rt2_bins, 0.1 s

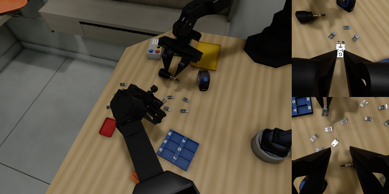R 378 -88 115, 8 39 -92, 98 -20 1, 34. L 373 35 81, -25 -56 -79, -92 40 1, 11. Camera 228 331 645, 30 -45 -84, -89 -45 -7

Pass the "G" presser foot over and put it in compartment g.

0 124 122 133 128 128 128 124 113 139 128 128 127 103 252
